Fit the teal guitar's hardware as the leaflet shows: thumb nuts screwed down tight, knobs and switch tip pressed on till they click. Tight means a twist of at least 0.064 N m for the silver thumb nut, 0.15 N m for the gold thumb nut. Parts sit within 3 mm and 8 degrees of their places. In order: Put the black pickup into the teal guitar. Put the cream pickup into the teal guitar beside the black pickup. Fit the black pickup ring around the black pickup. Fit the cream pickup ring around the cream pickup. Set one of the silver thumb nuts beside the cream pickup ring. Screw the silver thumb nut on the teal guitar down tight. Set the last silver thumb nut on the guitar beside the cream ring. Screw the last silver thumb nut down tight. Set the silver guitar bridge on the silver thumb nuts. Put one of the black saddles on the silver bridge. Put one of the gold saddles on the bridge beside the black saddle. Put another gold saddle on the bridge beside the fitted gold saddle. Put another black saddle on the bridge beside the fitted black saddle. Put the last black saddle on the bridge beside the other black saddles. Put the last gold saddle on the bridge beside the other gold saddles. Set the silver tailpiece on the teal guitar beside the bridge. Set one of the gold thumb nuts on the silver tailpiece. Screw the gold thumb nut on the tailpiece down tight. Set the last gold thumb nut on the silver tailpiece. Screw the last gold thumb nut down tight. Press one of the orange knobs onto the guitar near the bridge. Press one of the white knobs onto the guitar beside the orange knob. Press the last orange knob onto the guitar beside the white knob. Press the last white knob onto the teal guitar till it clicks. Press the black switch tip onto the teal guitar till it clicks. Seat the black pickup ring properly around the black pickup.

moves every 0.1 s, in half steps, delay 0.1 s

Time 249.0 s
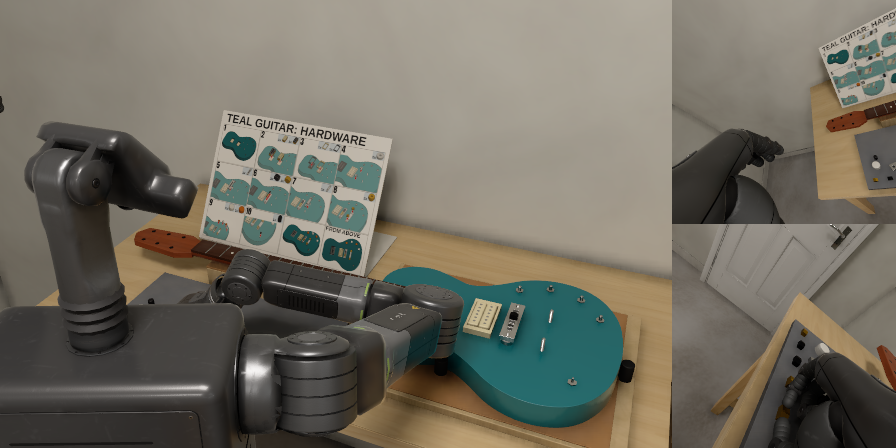C531 R431708486491599504409490541003t518534606i519559607m507544569r490541561l479539556e534668456 L369592478501600501500501400096t515512623i521394624m504394625r487393622l472396602e320601431

R502496499m500500497r500500497l500500498
R502492499
R501488497m500500497r500501497l500501498
R501482497
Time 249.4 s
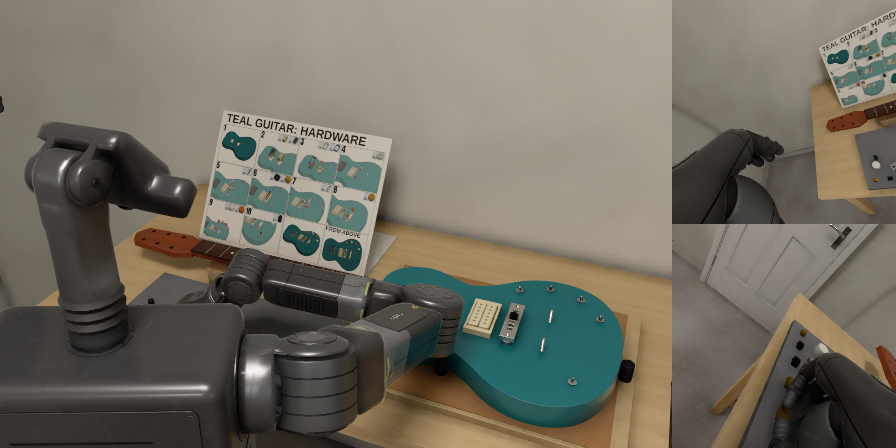C531 R431707486491599504409490541003t518534606i518559608m507544566r490540559l479540553e534668456 L369592478501600501500501400096t515512623i521394624m504394625r487393622l472396602e320601431

R501478497
R502474499m500501498r499501499l500501499
R501474497
R501482497
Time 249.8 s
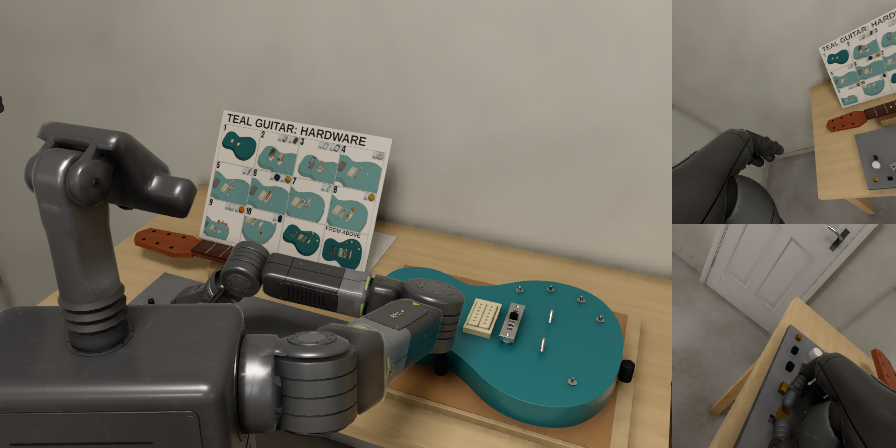C531 R431704486491599504409490541003t518534606i518559608m507544564r490541557l479541552e534667456 L369592478501600501500501400096t515512623i521394624m504394625r487393622l472396602e320601431

Rr500501499l500501499
hold
hold
R502474499
R502448499
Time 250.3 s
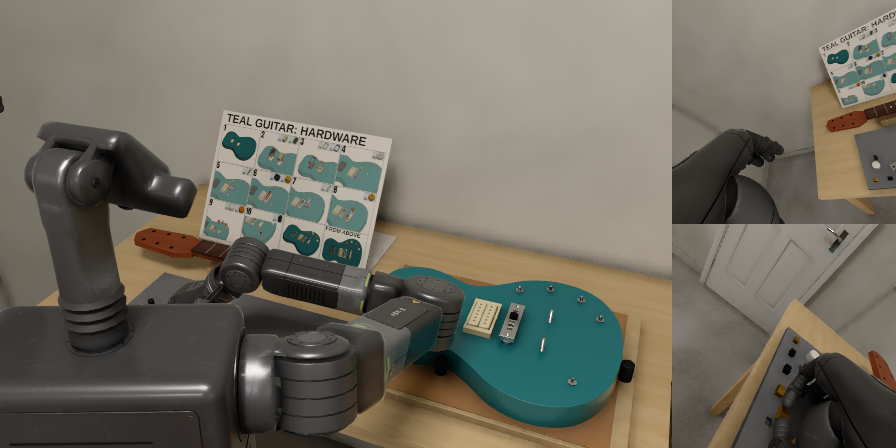C531 R431702486491599504409490541003t518534606i518559608m507545563r490543556l478542551e534666457 L369592478501600501500501400096t515512623i521394624m504394625r487393622l472396602e320601431

R506420499
R519410497e513448509
R549420496
R580440494
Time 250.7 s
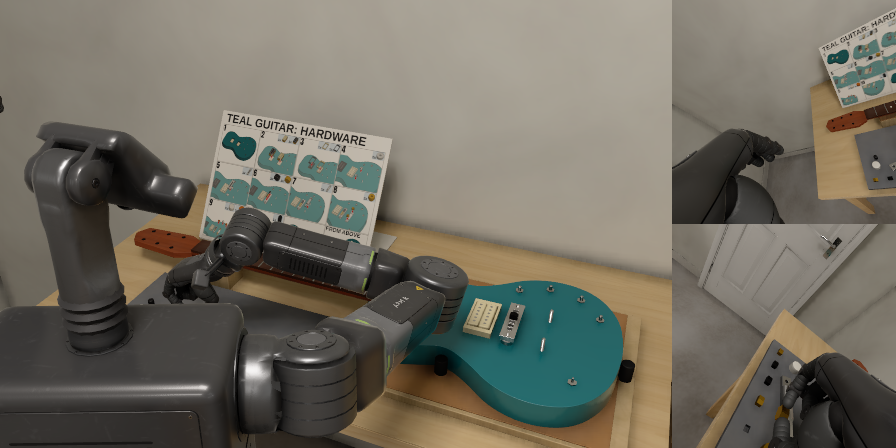C531 R433688486491599504409490541003t518534606i518559608m507545563r490543556l478542551e535658459 L369592478501600501500501400096t515512623i521394624m504394625r487393622l472396602e320601431

R603468496
R614486496
R615498495
R614498496
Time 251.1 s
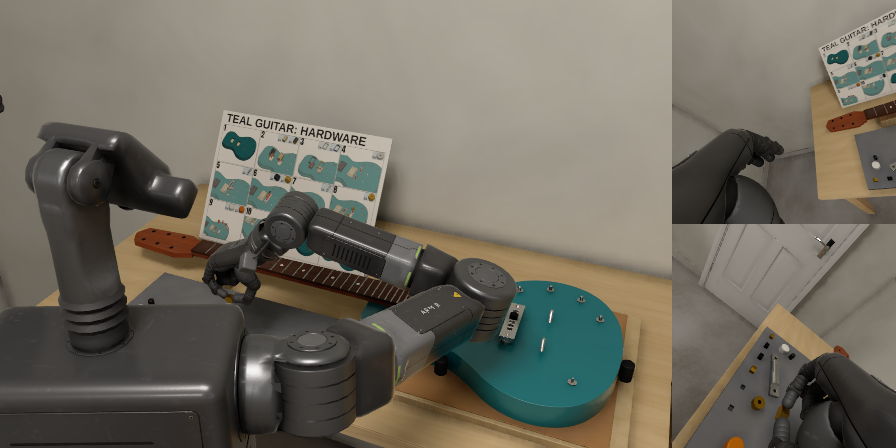C531 R451680486491599504409490541003t518534606i518559608m507545563r490543556l478542551e549653449 L369592478501600501500501400096t515512623i521394624m504394625r487393622l472396602e320601431

R613498494
R613498494
R614498496e551474413
R615498497
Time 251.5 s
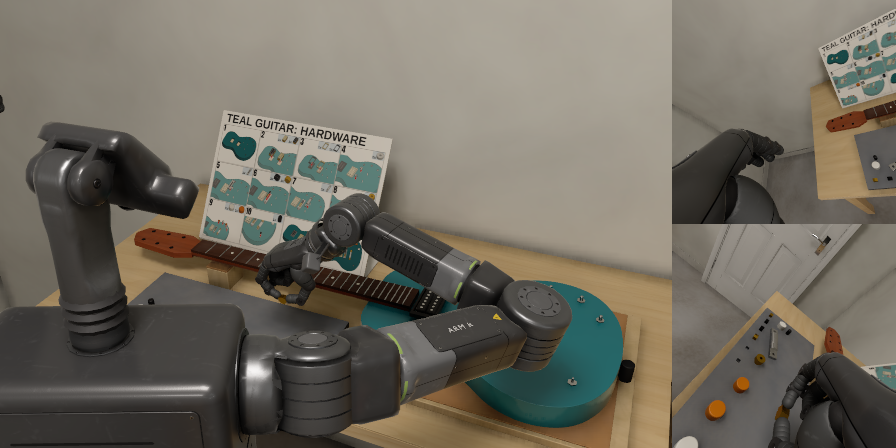C531 R474680485490599504409489541003t518534606i518559608m507545563r490543556l478542551e563651431 L369592478501600501500501400096t515512623i521394624m504394625r487393622l472396602e320601431

R614498496
R613500494499498498500
R614498496
R614500496
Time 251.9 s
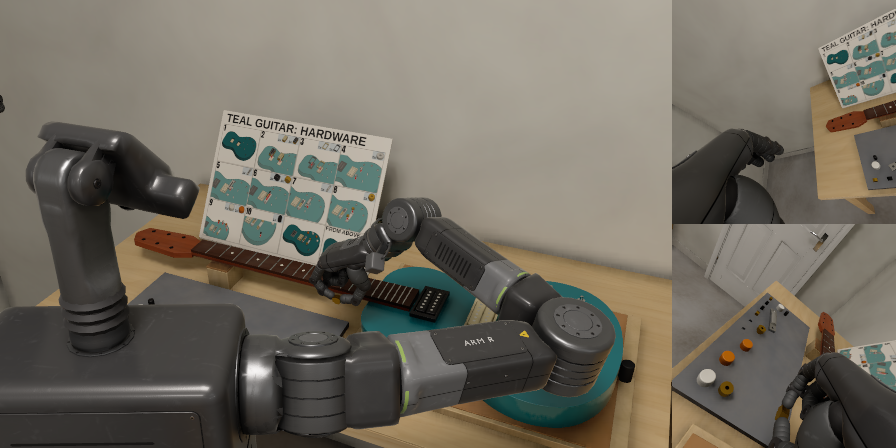C531 R501680484491599504409490540003t518534606i518559608m507545563r490543556l478542551e571646414 L369592478501600501500501400096t515512623i521394624m504394625r487393622l472396602e320601431

R612498496
R612498496
R613498498
R612498496
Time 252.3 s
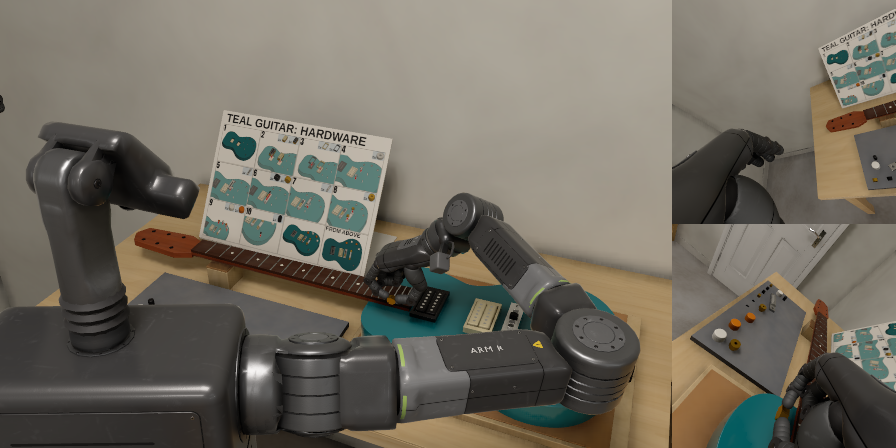C531 R524680483491599504409490540003t518534606i518559608m507545563r490543556l478542551e574641402 L369592478501600501500501400096t515512623i521394624m504394625r487393622l472396602e320601431

R612500496
R614498496
R612498496
R610498497
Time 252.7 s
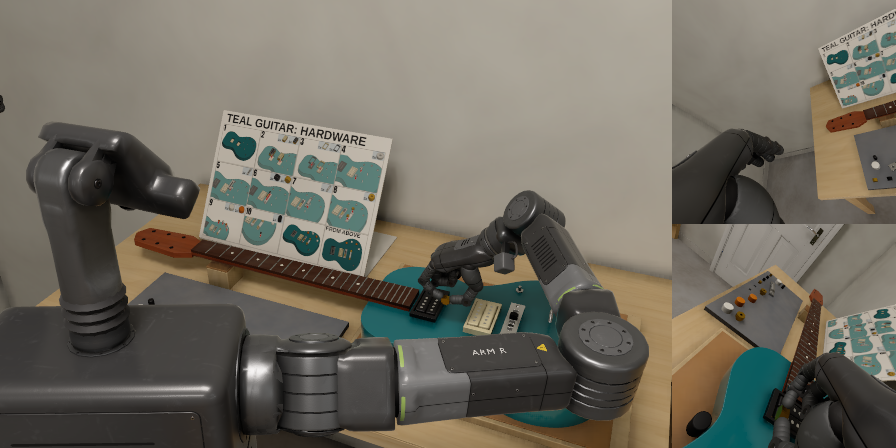C531 R547680482490599504409490540003t518534606i518559608m507545563r490543556l478542551e574639398 L369592478501600501500501400096t515512623i521394624m504394625r487393622l472396602e320601431

R601502497
R592504497
R572514498
R555524498
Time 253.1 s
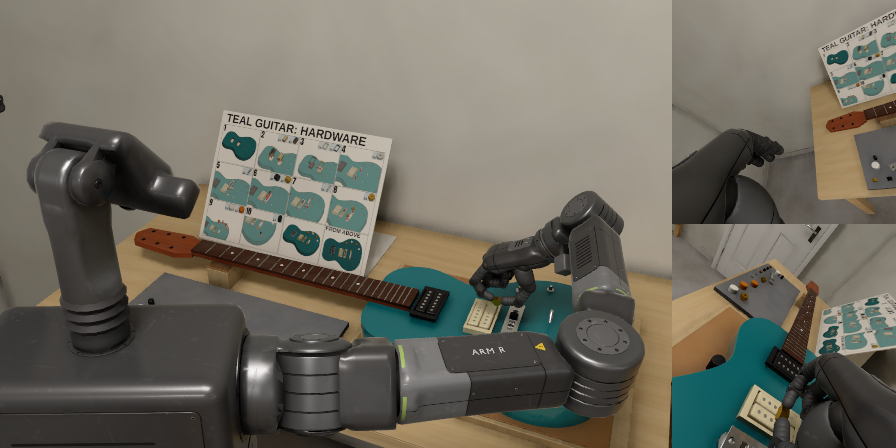C531 R568681482490599504409489540003t518534606i518559608m507545563r490543556l478542551e574640400 L370592478501600501500501400096t515512623i521394624m504394625r487393622l472396602e320601431

R529530499
R511528499
R500518500
hold
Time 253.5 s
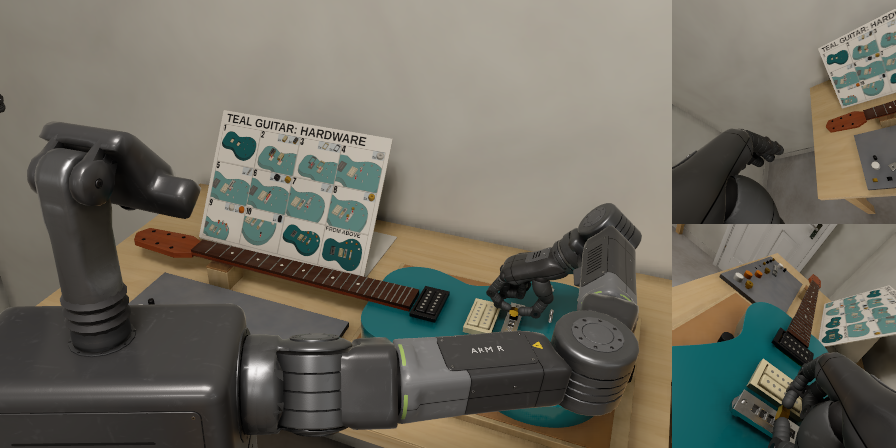C531 R574686482491599504409490540003t518534606i518559608m507545563r490543556l478542551e574642403 L370592478501600501500501400096t515512623i521394624m504394625r487393622l472396602e320601431

hold
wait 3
R494496501
hold
hold
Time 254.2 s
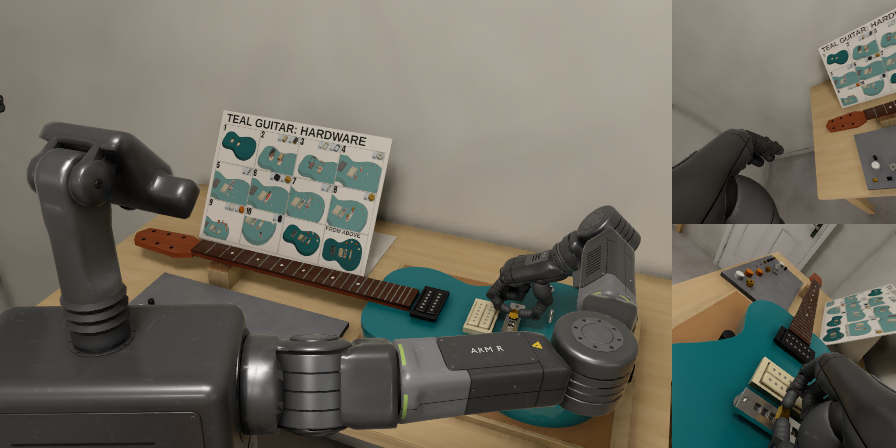C531 R573687482491600504409490540003t518534606i518559608m507545563r490543556l478542551e574643403 L370592478501600501500501400096t515512623i521394624m504394625r487393622l472396602e320601431

hold
R498500496505504502500
R499500494508508503500
R499502494506508504500
